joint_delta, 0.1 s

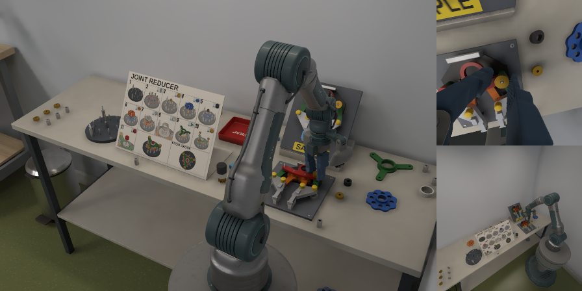R joints -8 26 114 -8 43 -150, 506 45 910, -3 -10 -99, -28 -95 10, 32. Torso joints 143. Base. Camera -572 -524 1911, 59 56 -59, 66 -75 -5

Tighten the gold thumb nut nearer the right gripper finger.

R498499503493489384500 B500500500
